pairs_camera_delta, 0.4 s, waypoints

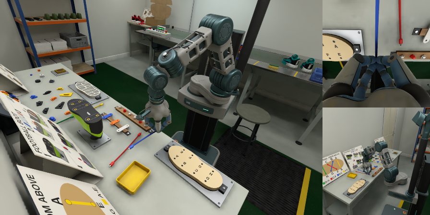R -14 92 776, 2 75 66, -6 -66 75, 5, tips 0 -13 158, 12 0 158, 0 11 156, -11 0 156. Base. Camera 609, 7 -82 -57

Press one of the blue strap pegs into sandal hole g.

position x=+32 y=+93 z=-116 rotation rx=+2.6 ry=-3.8 rz=-4.6 grip=-5 thumb thumb_x=+0 thumb_y=+6 thumb_z=-2 index index_x=-7 index_y=+0 index_z=-4 middle middle_x=+0 middle_y=-5 middle_z=-2 ring ring_x=+6 ring_y=+0 ring_z=-3 | base forward=+0 left=+0 turn_left=+0.0
